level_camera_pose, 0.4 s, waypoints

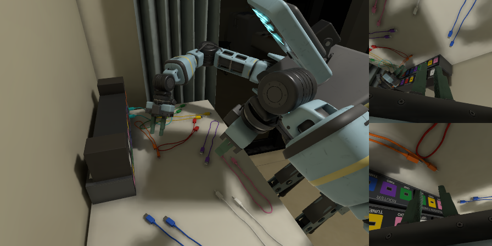R -129 546 744, -17 87 -47, 94 0 -35, 31. L 85 341 396, -39 86 32, -63 1 -78, 14. Base. Camera 1433, -1 56 83, 100 2 0
R468636436483587453594500465031 L521585349461586532437501422014 B500500500

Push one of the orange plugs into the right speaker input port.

R467641434508587451599500515031 B500500501
